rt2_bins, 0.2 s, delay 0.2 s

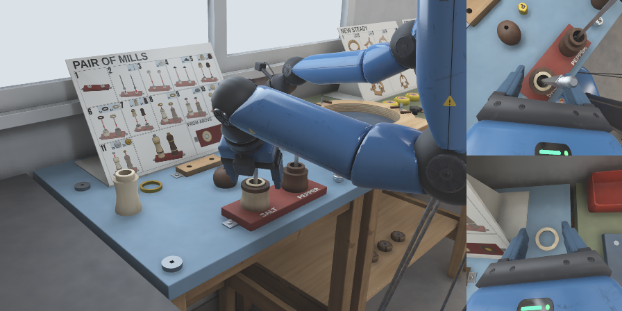R 745 -178 39, 70 12 -71, 17 -99 0, 67. L 396 135 65, 28 -50 -82, -87 -49 0, 76. Base. Camera -141 687 422, 68 -63 -38, -67 -74 0

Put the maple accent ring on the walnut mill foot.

0 128 128 121 128 128 128 181 125 144 138 127 127 128 91 128 128 128
